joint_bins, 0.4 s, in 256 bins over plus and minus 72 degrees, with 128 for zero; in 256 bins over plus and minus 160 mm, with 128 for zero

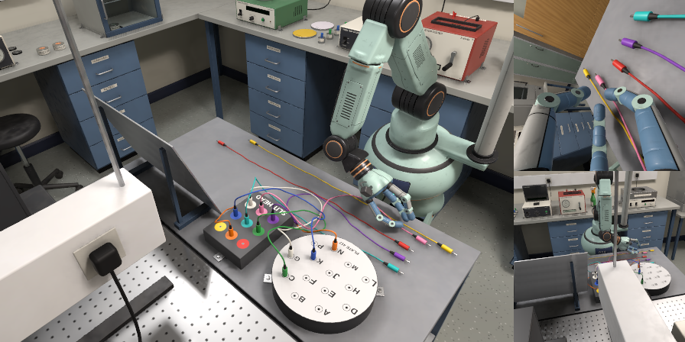R joints 8 22 136 78 63 15, 312 169 40, 3 86 -50, -2 -50 -86, 22, tips 0 -23 147, 15 9 147, -15 9 146. Torso joints 232. Base. Camera 1043 399 766, -53 -57 -63, -70 71 -4

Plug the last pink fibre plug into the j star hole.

117 128 130 142 123 127 40 128 128 128 128 128 128 128 128 128 128 128 128 128
